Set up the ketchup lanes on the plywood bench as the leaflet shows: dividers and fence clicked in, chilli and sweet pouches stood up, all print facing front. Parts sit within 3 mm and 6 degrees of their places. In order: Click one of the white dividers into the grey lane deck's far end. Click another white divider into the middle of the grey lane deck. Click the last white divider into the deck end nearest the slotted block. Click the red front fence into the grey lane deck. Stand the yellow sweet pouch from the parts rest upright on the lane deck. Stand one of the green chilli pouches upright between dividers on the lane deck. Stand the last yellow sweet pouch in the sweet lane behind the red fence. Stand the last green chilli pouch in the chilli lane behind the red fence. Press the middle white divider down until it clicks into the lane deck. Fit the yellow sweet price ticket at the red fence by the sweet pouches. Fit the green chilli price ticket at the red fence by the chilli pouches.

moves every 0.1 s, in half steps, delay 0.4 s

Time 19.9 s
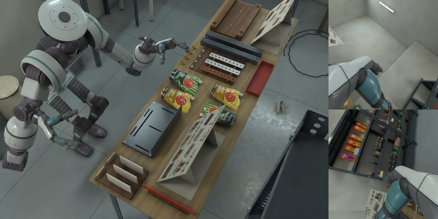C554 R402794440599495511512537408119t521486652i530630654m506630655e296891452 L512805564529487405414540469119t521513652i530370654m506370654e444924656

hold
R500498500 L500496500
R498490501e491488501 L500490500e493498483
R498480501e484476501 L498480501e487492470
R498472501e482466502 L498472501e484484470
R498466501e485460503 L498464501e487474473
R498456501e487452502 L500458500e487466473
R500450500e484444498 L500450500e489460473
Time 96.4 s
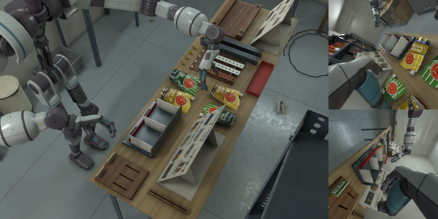C554 R431826448566552446563499577034t521531653i530585654m505585654e271791425 L566836548532591473557505582119t521513652i530370653m506370655e478787648

L532572500
L515554498
L505532497
L501516497
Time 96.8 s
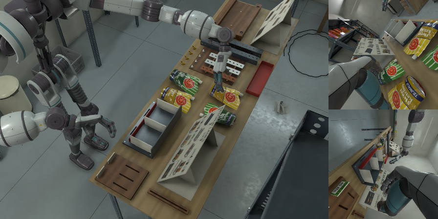C554 R431826448566552446563499577034t521531653i530585654m505585654e271791425 L584845552533592481541504591119t521513652i530370653m506370655e481785633

L500506500
hold
hold
hold
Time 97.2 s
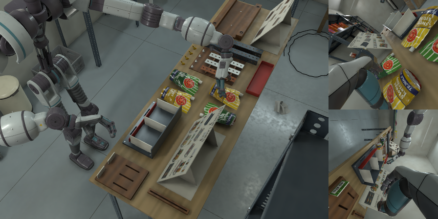C554 R431826448566552446563499577034t521531653i530585654m505585654e271791425 L587855551534592482539503592119t521513652i530370653m506370655e481787624

R500498500 L502496499
R500496500 L502492499e505500513
R500494500e500500493 L501492497e510510529
Re503502489 Le513526543
R503494501499500498500e503504485 Le516534548
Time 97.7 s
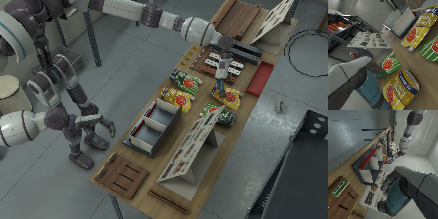C554 R431826448566552446563499577034t521531653i530585654m505585654e271791425 L587856552535592483539503592119t521513652i530370653m506370655e481788624

Re506504483 Le517536550
Re505504481 L501494502e516538544
R502496499e506502483 L500496500e515536538
R500500500e504502484 Le514532529
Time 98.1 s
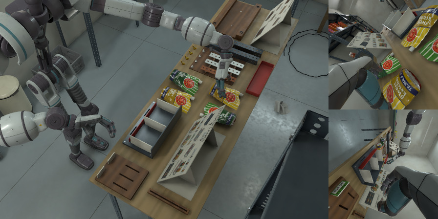C554 R431826448566553447563499577034t521531653i530585654m505585654e271791424 L587855551535592483539502592119t521513652i530370653m506370655e482790628

Re505502488 L500500500e512530521
R500502500500500500500e504502491 L500502500e508524514
L500504500e504514507
L500502500
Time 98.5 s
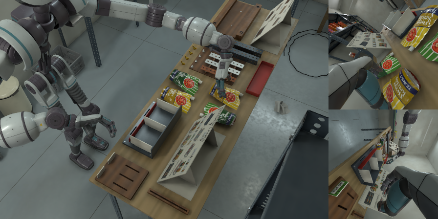C554 R431826448566552447563499577034t521531653i530585654m505585654e273791420 L587855551535592483539502592119t521513652i530370653m506370655e486798637

hold
L500502500
hold
hold
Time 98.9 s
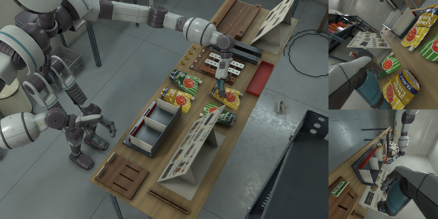C554 R431826448566552447563499577034t521531653i530585654m505585654e273792418 L587855552535592483539502592119t521513652i530370653m506370655e487802640

R502498499 L500498500
Re502498496 L500496500e503506505
R500498500e502498492 Le506516510
Re503498489 L500506500e508526514
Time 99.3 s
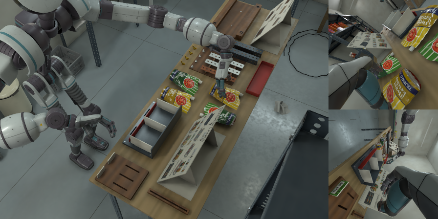C554 R431826448566552446563499577034t521531653i530585654m505585654e273792418 L587855551535592483539502592119t521513652i530370653m506370655e487802640

R500500500e503494489 Le508524514
Re502494492 L501498502e506518510
R500500500 L498502501e504512507
L500500500
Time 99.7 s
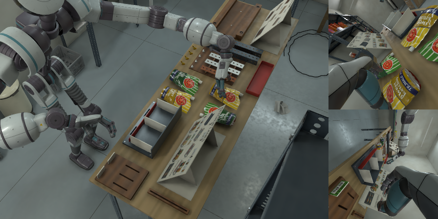C554 R431826448566553447563499577034t521531653i530585654m505585654e274791417 L587856551535592483539502592119t521513652i530370653m506370655e488804641

R500502500
hold
hold
hold
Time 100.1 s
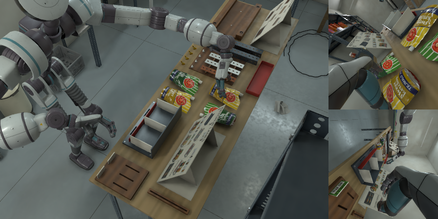C554 R431826448566552446563499577034t521531653i530585654m505585654e274790415 L587855551535592483539502592119t521513652i530370653m506370655e489808643

L503510498504498507500
L511520496507498517500
L518534492512500525500
L523544492514500529500
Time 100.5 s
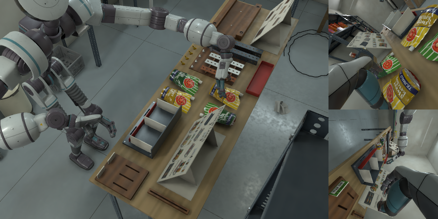C554 R431826448566552446563499577034t521531653i530585654m505585654e274791415 L587855551535592483539502592119t521513652i530370653m506370655e489808643

L518556492514500524500
L513560495512498516500
L503554498
L500538500
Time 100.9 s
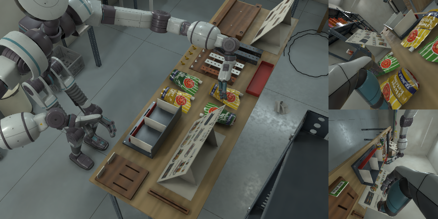C554 R431826448566552446563499577034t521531653i530585654m505585654e274791415 L589860551523597488539503592119t521513652i530370653m506370655e492806634

L500522504
L501510502
hold
hold
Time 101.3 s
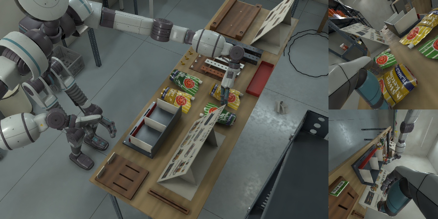C554 R431826447566552446563499577034t521531653i530585654m505585654e274791415 L591872550513599493538502593119t521513652i530370653m506370655e495803612

hold
hold
L500496500t500493501i500504501m500504500
Lt500489501i500507501m500507500
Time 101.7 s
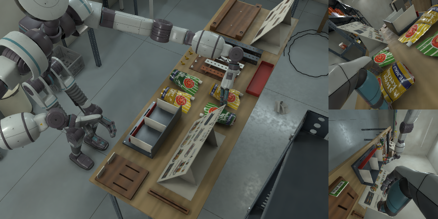C554 R431826448566552446563499577034t521531653i530585654m505585654e274791415 L591874550513599494538501593119t521513652i530370653m506370655e494804611

Lt500487501i500509501m500510500
L500504500t500488500i500510500m500511500
Lt500494501i500511500m500511500
Lt500500501i500501501m500512500
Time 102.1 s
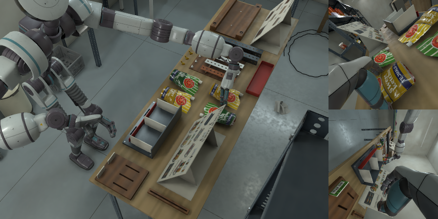C554 R431826448566552446563499577034t521531653i530585654m505585654e274791415 L591873550513599494538501593118t521510653i530373654m506372655e494804611

R500500500 Li500499501m500512500
Lm500512500
Lt500490502i500507501m500501500
Lt500476502i499516501m500504499
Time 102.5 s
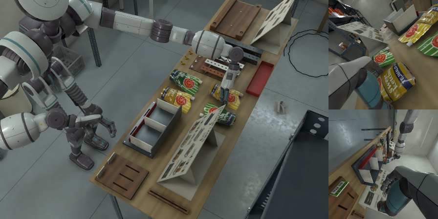C554 R431826448566552446563499577034t521531653i530585654m505585654e274791415 L591874550513599494538501593101t521503653i530380654m506384655e494804611

L500500500t501462501i499524501m500509499
Lt501463499i499524501m501511499
Lt502469497i500522500m501511499
Lt501475495i500519498m500511498
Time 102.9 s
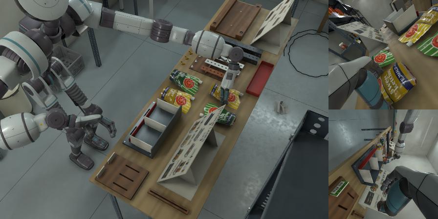C554 R431826448566552446563499577034t521531653i530585654m505585654e274791415 L591874550513599494537501593102t522506653i530380655m505388655e494804611

Lt501475493i500521496m500516498
Lt501474492i500524495m500520498
Lt501476493i501525495m500520498
L501498502t501479494i501523496m500518498
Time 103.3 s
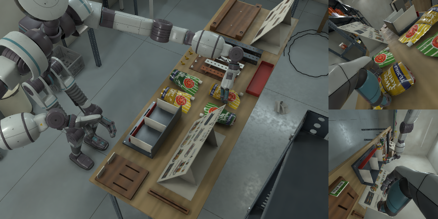C554 R431826448566552446563499577034t521531653i530585654m505585654e274791415 L591873550513599493537501593061t523477654i529397656m506394654e494804611

Lt501484496i501519496
L501498502t500491499i500513498m499511499
Lt499497500i500509498m499508499
Lt499500501i500506499m499506500
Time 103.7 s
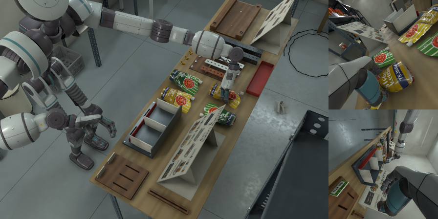C554 R431826447566552446563499577034t521531653i530585654m505585654e274791415 L591874550513599493538501593034t523463650i529409654m507408653e494804611

Lt499500500i501506499
Lt499499501i501504500m500505500
Lt499498500i501504500
Lt499498500i501503500m500504499
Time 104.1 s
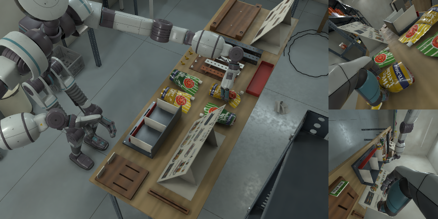C554 R431826448566552446563499577034t521531653i530585654m505585654e274791415 L591873550513599493538501593034t523466652i529411654m506412654e494804611

hold
L500500500t499496499
Li500503499
Lt499495499
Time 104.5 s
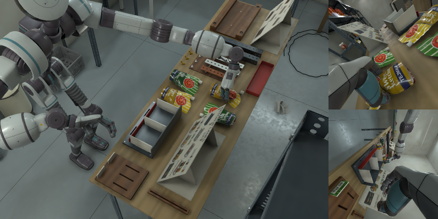C554 R431826448566552446563499577034t521531653i530585654m505585654e274791415 L591873550513599493538501593044t522474653i529409655m506411655e494804611

Lt499495500m500504499
hold
L500498500
L498488501498500497500
L497476502494502490500
L496470505492500486500
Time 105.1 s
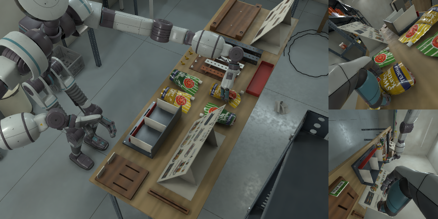C554 R431826448566552446563499577034t521531653i530585654m505585654e274791415 L591873550513599493537501593048t522478653i529408655m506411655e494804611

L491466505491500484500
L487462505489500481500e486512591
L483462507486502476500e480514601
L481462511484502472500
